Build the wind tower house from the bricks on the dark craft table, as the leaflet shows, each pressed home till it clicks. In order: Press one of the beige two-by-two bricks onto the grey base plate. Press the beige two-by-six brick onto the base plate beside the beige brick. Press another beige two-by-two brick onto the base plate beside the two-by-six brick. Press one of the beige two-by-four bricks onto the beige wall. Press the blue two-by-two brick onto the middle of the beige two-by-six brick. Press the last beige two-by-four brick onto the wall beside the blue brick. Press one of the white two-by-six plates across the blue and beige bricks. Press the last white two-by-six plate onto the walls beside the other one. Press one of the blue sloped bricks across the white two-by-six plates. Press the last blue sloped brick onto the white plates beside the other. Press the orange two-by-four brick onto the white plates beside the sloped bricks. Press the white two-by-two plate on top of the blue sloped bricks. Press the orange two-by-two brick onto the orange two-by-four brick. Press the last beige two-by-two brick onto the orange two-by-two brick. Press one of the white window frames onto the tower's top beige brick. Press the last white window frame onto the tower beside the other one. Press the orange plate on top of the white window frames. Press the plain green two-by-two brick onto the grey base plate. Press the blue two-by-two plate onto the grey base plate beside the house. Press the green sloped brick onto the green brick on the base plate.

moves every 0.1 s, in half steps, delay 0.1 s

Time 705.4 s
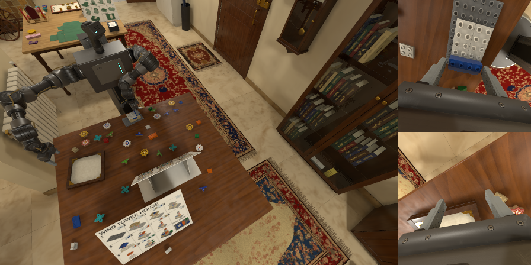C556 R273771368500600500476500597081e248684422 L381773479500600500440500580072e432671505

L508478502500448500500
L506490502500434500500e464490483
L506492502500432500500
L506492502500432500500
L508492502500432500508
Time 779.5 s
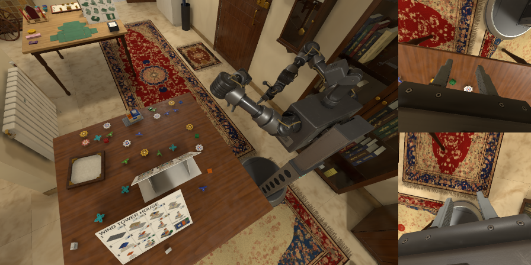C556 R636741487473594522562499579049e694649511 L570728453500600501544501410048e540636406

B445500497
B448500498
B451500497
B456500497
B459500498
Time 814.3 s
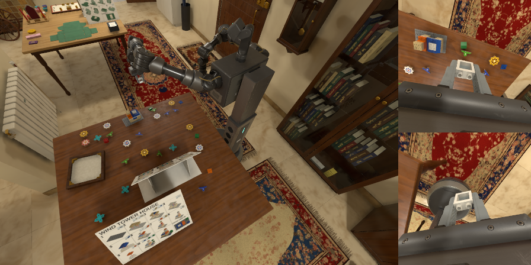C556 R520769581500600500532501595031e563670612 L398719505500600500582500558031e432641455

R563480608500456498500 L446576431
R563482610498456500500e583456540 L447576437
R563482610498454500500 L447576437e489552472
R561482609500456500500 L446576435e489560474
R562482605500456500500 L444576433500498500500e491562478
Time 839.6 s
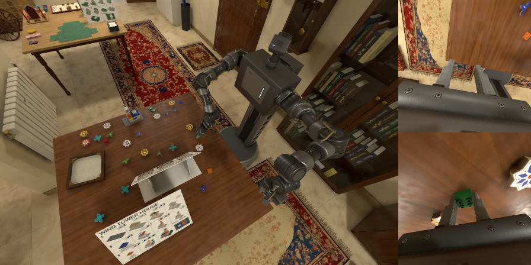C556 R511787433466594503493500400031e512683478 L593712299500600500453500588041e641637343

R512452498 L467544547502504500500
R520434492 L451564563502506500500
R526434491 L440572569500508500500
R524444491 L436576573500510500500
R518462492 L436576573500510500500
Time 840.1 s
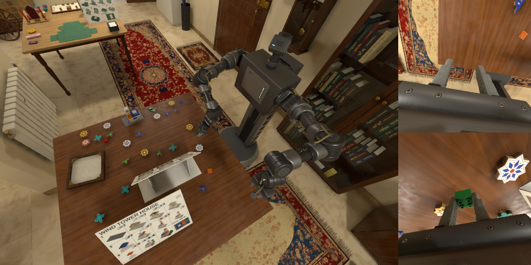C556 R514775431466594502493500400031e513674477 L584723308500600500456500590049e638642342

R508482498 L436576575500510500500
L434576574500510500500
L434576574502510500500
R500502506 L436574573502510502500
L436574573500510502500
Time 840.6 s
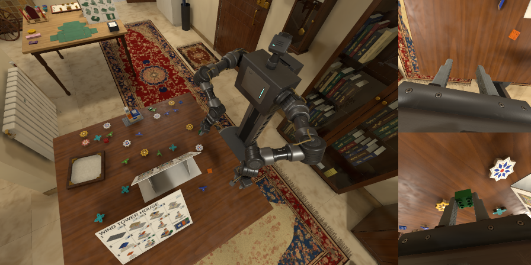C556 R517770429466594503493500400031e514671476 L568742325500600500465501593049e624651341

L436574573500510500500
L436574573500510500500
L436574571500510500500
R500502504 L438576571500508502500
L438574571500508502500
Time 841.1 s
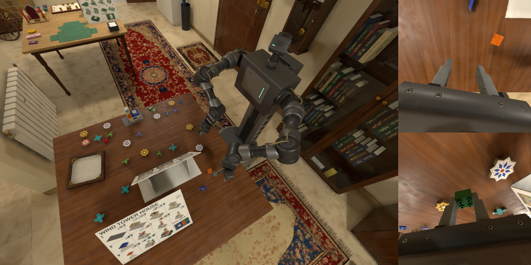C556 R517770429466594503493500400031e514671476 L552760341500600500473500596049e605661346

L440572569500510500500
L443566563500510500500
L457552551
L471534537500504502500
L485516522
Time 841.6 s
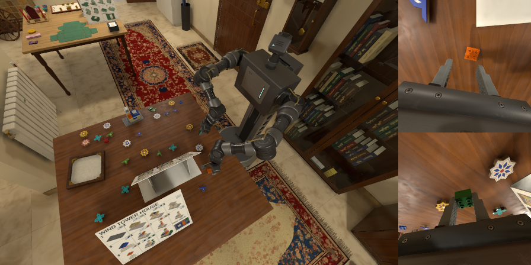C556 R517770429466594503493500400031e514671476 L537777356501600500480500598049e588674356

hold
hold
hold
hold
L502500504
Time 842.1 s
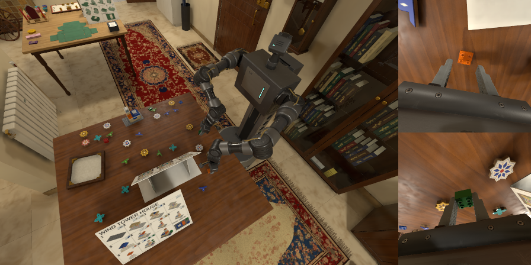C556 R517770429466594503493500400031e514671476 L535780358500600500481500598049e586676357

hold
L504500508
R498502508 L502498510
hold
hold
hold
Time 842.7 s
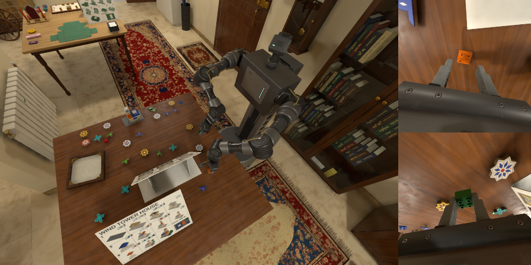C556 R517770429466594503493500400031e514671476 L535779359499600500481500598049e586676357

hold
L500524502
R502500504 L498548500
L498556500
R500502504 L498544502
L502526504
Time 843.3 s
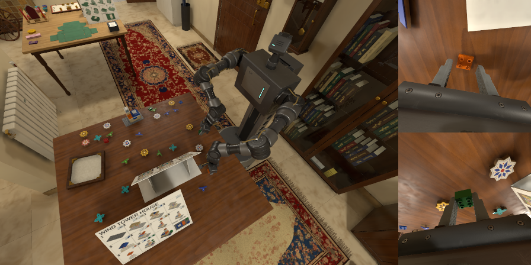C556 R517770429466594502493500400031e514671476 L534786359500600500481500598049e585681358

hold
hold
L500500508500500498460
R498502506 L500500506500500498460
R498502506 L500500506500500500460
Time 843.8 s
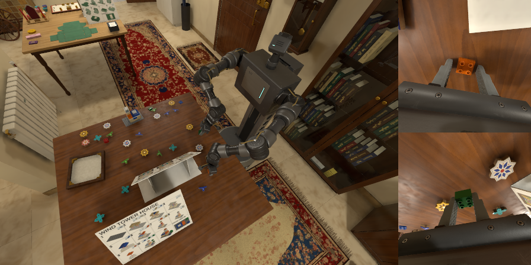C556 R517770429466594503493500400031e514671476 L534789358500600500481500598049e584683359

L502500502500500500463
hold
hold
L504496504
R500502504 L510470502500498500500
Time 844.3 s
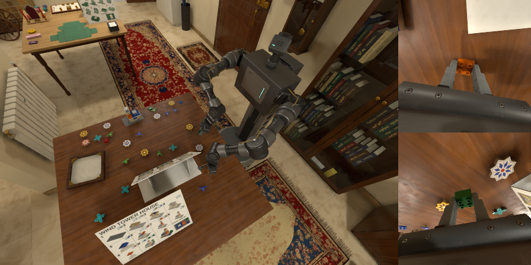C556 R517770429466594503493500400031e514671476 L534789359500600500481500598030e584683360

L520440496500496500500
R502500504 L548426487500490500500
R502500506 L577428478500484500500
L595434472500480498500
L599436470500478498500
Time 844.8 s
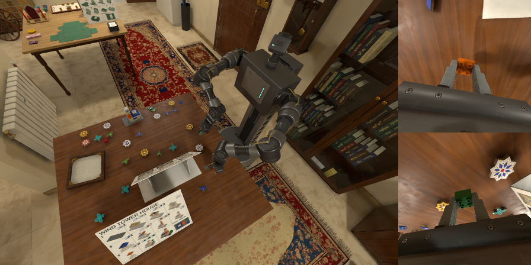C556 R517770429466594502493500400031e514671476 L545775354499600499474500596030e594674351

L597438470500478498500
L599436468502478498500
L599436470502480498500
L599436470500480498500e621474469
L599436470500480498500e621476477
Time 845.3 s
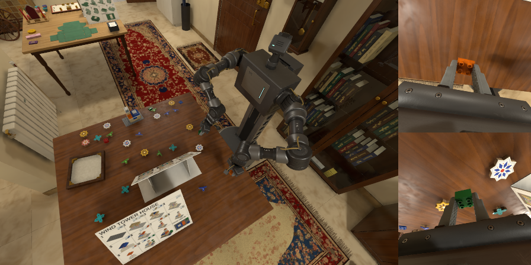C556 R517770429466594503493500400031e514671476 L569759345499600500457500590030e620664340

L597436472500480498500
L593438474502480498500
R500502506 L587442476502480498500
L568454482500484498500e584498500
R500502504 L550470487500490498500e558494503
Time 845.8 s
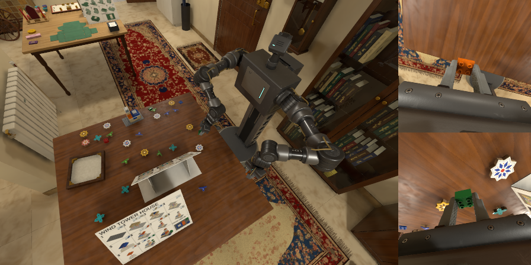C556 R517770429466594503493500400031e514671476 L592743337499600500442500582030e647658336

L526484497
L508494502500498498500
hold
hold
hold
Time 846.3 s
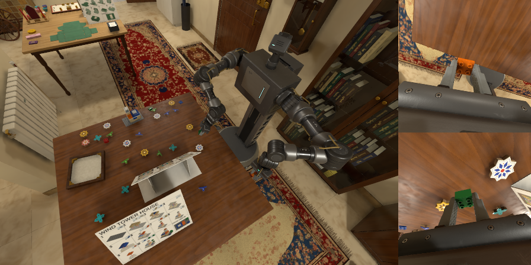C556 R517770429466594503493500400031e514671476 L597740335500600499440500580030e654655337

hold
hold
L496498510
hold
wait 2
R500500506
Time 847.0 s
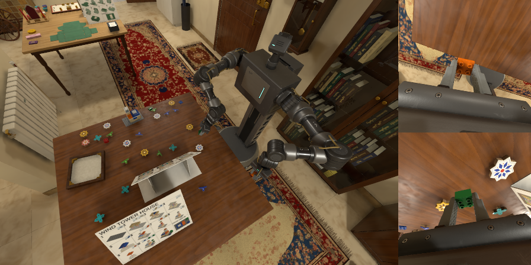C556 R517770429466594502493500400031e514671476 L596740335500600499440500580030e654655337

hold
R500502504 L500500506 B499500497
B495500491
B490500480
R500500506 L500500508 B484500468
B479501456
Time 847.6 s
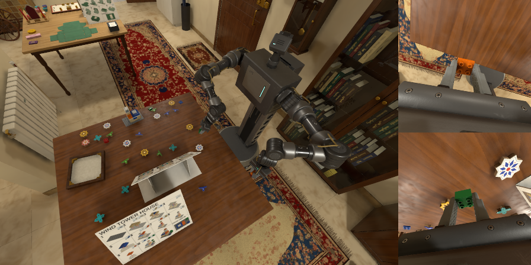C556 R518770434466594503490500401031e516671479 L595740339500600499442500581030e653655338

L492508494 B474501445
R490514490500500498500 B470502438
L484514490 B466502433
B463503428
L494496510 B460503424
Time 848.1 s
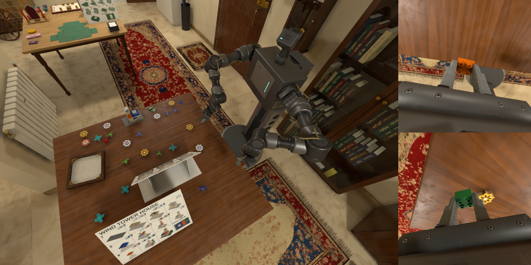C556 R521770460467594510472500404031e528673506 L580741352500600500457500590030e633655343

B457504419
B456504418
B455504418
B455504418
B455504420
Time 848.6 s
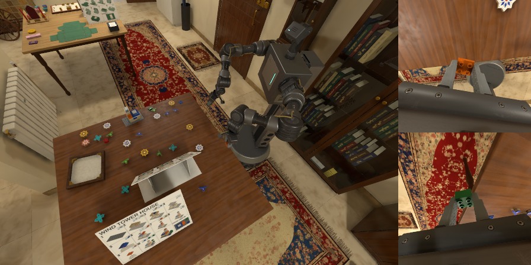C556 R539770510472594518443499418031e558673542 L559739389500600498489502599030e608656358

B457504424
B459504428
B461504430
B464503439
B468503448
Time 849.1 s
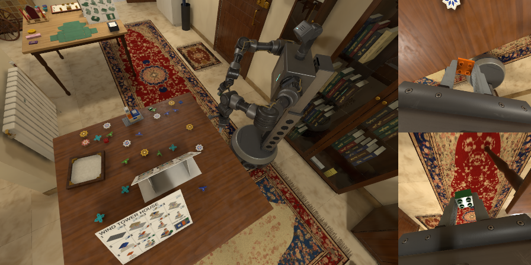C556 R565771543479594526422500438031e595673569 L550741421501600499517501599030e593657376

R510494490 B472502456
L494506500 B477503465
B483503474
R492508502 L492506500 B489503485
R500500494 L502502494 B494503495
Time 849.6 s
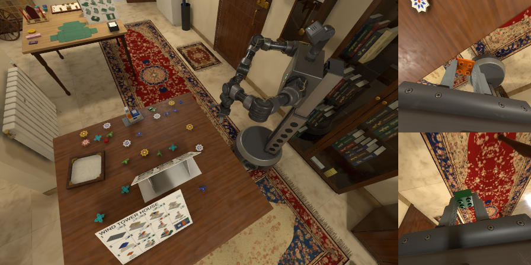C556 R586770557483594529413500451031e622672580 L553740439500600499532501595030e586657390

B499503501
B506503502
B513503498
B520503489
B527502482
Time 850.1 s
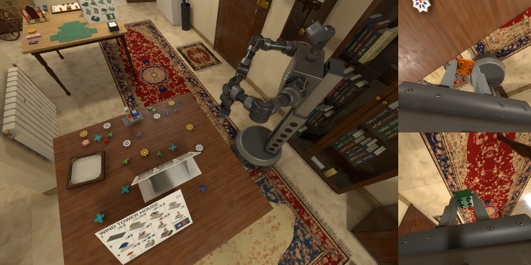C556 R584770556482594529414500450031e620672579 L552740437499600500531500595030e586657389

B533502474
L498502504 B539501469
R498504504 B546500466
B552499465
B557498466
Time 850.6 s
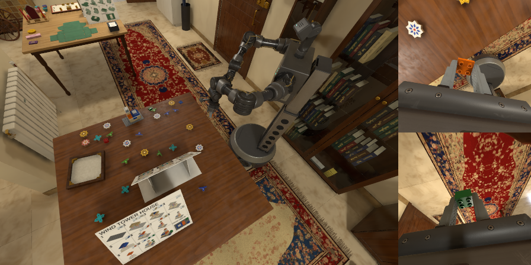C556 R569769569483594530412499453031e607672590 L532740452499600500535500594030e566657401

B560498467
B565497468
B569497466
B572496467
B573496470
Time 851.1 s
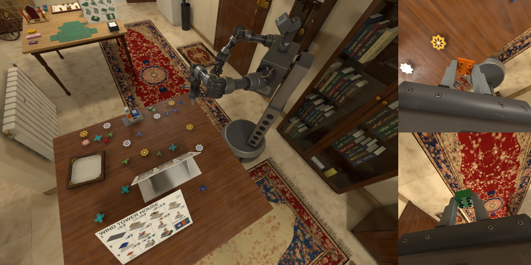C556 R545770597486594531408500461031e586673613 L498741483500600500543500590030e528657431

B573496472
B574496474
B575496475
B574496479
L512496492 B573497480
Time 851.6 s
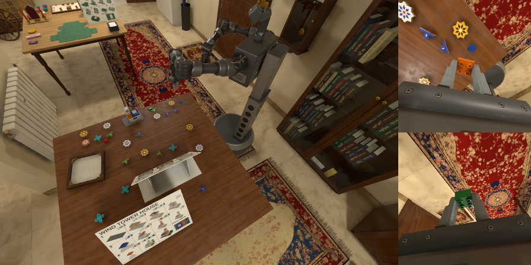C556 R520770631490594532404500471031e564672642 L461741523500600500553500585030e487657466

B570497480
B568497480
B564497480
L502500498 B561497483
R504498496 B557497485
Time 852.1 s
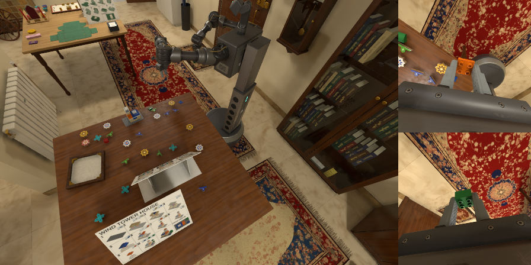C556 R500770664493594533402500479031e544672672 L432741561500600500560500580030e453657502

B553498487
B547498489
B541498490
B536498492
B529499496
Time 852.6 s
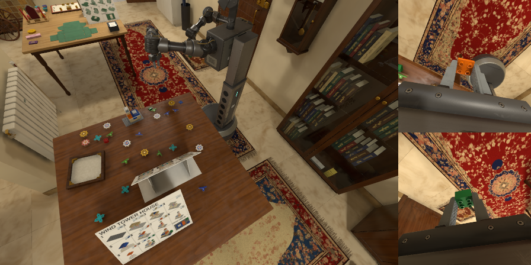C556 R488770688495594534401500486031e531672694 L414741590500600500565500576030e429657531

B523499499
B517499501
B510499501
B504499502
B504499504
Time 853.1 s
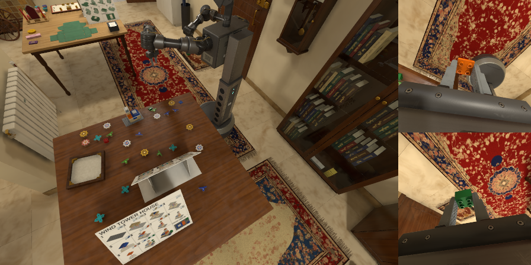C556 R482770696495594534401500487031e525672703 L407740598500600500565500576030e421657541

B509499509
B516499516
B523500526
L496506502 B529500536
R496504498500498498500 B535501544
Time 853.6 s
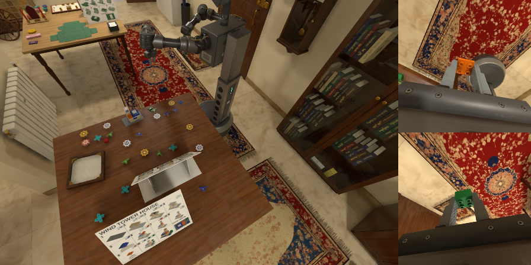C556 R473770698493594533402499482031e517672707 L402740597499600500562501578030e418657542

B540502551
L500502498 B545503557
L498504498 B550503561
B555504564
B559505567
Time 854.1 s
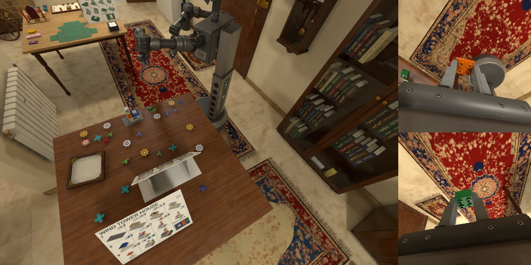C556 R441770695488594532406500465031e484672712 L388740584499600500548500588030e413657533

B563506570
B567506572
R498502498 B570506572
L498504500 B571506572
L500502500500498500500 B572507574
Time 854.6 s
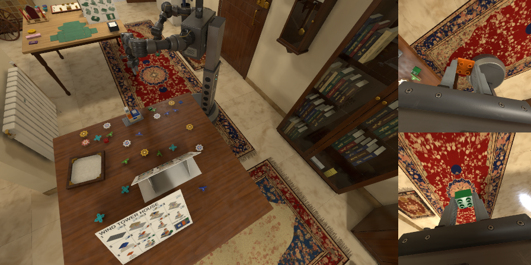C556 R393770682480594528419500442031e432672709 L371740561500600500523500597030e409657518

R502500498500500502500 B574507575
B575507573
B574506571
B573506571
B572506570
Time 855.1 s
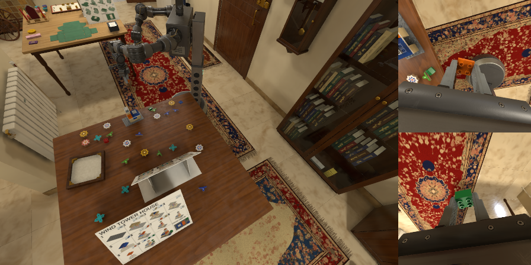C556 R346770654473594521438500421031e376672691 L360740532500600500494500600030e409657501

B571506570
B568506566
B566505564
B563505560
B558504557
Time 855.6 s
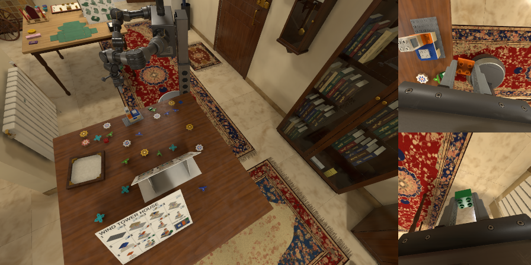C556 R311770617468594513461500408031e329672660 L356740503500600500468500595030e411657486

B554504553
B549503547
R502500502 B545503541
L500500502 B540502536
L498502502 B534502529
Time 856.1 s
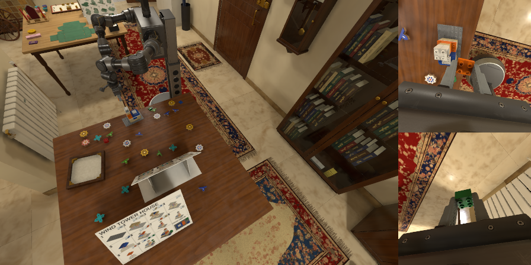C556 R292770583466594506481500402031e300672629 L360740481500600500449500586030e417657475

B529501523
R502500502 L502500502500502500500 B523501517
L500500502 B516501511
R500502504 B510501507
L500500504
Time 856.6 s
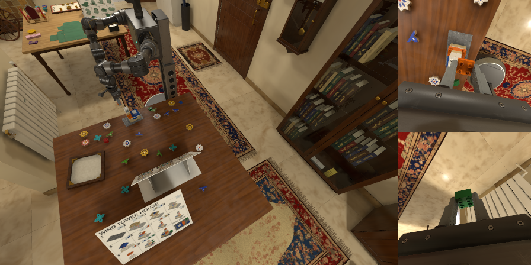C556 R285770568466594504489500401031e288672612 L360740471500600500443500582030e419657470

hold
hold
hold
hold
hold
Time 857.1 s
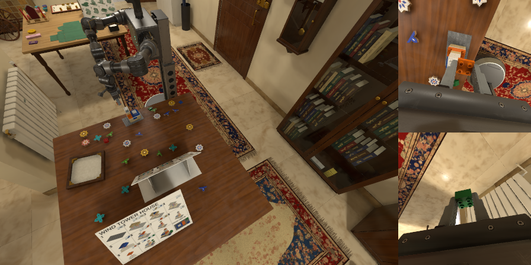C556 R284770569466594503489500401031e287672611 L360740471500600500443500582030e418657469

hold
hold
R500480502 L512514500 B500500500
R500456500 L524528497500498500500
R500432500e506428504 L536538495
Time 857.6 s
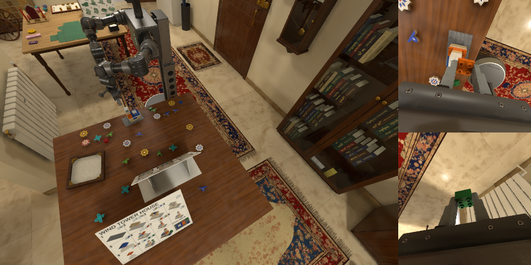C556 R284767568466594503489499401031e287671611 L361742471500600500443500582030e419658469

R502420500e512408506 L536538495500496500500
R502418500e520400506 L530532497
R500428500e518418508 L520524498
R498448502e512442510 L510514500
R498464502
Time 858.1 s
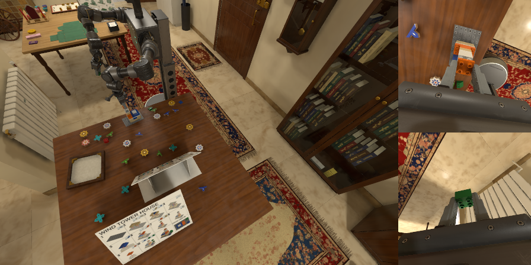C556 R285748568466594503489499401031e290652612 L369749470500600500441500581030e425663469

R498482500
R500494500
hold
hold
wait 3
R500504498 L500504498
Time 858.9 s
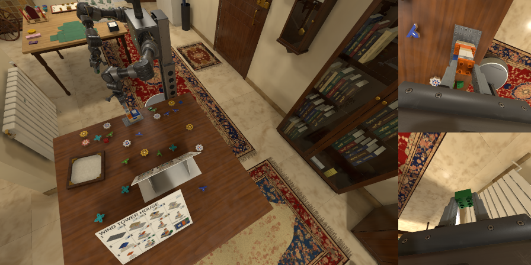C556 R285745568466594503489500401031e291648614 L369749470500600500441500581030e426663469

R500504496 L500504494
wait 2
R500502500
hold
L500502502
L500508504
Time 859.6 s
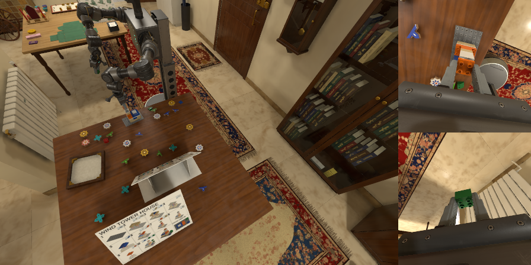C556 R285745568466594503489500401031e291649613 L369750469500600500441500581030e426663469

L500514506500500502500
L500512504
hold
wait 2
L500504500
hold
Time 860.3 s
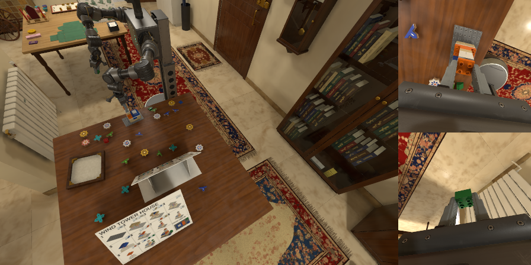C556 R285745568466594503489500401031e291649613 L369751470499600500441500581030e426664469

L500506500
L500506500
L500506500
L500510500
L500516500
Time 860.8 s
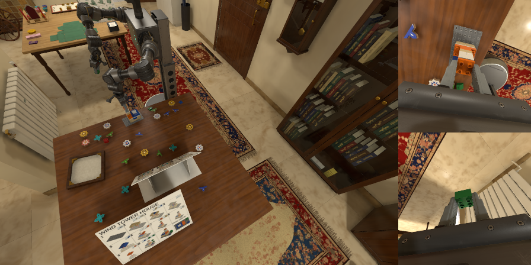C556 R285745568466594503489500401031e291649613 L369752470499600500441500581030e426665469

L500520500
L500522500
L500520500
L500520500502498500500
hold
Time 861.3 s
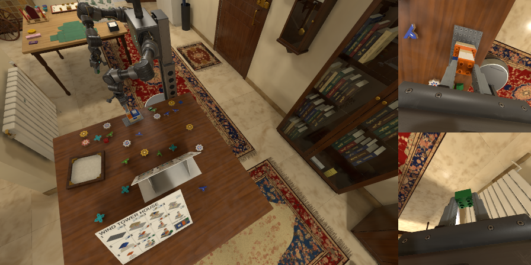C556 R285745568466594503489499401031e291649613 L369753470500600499441500581030e425665469

hold
L502512500
L502504500502500500510
hold
L500502500500500500500
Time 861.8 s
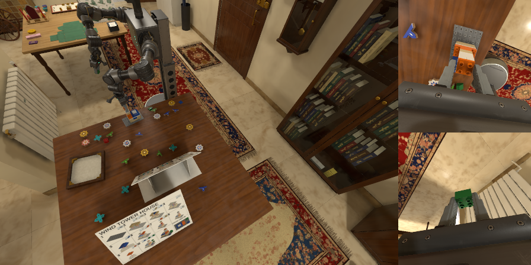C556 R285745568466594503489500401031e291649613 L369753470500600500441500581040e426665469

hold
L500496502
L500482502
L500466500500500500529
L498452500
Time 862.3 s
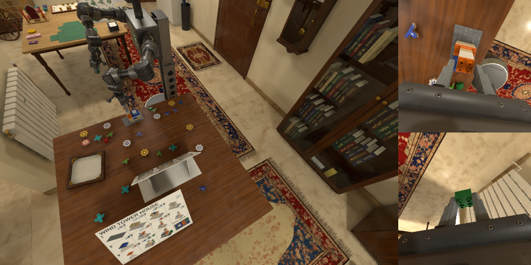C556 R285745568466594503489500401031e291649613 L369751470500600500441500581040e426665469

L500448500
L500456500
L500470500e502478504
L500486500
hold
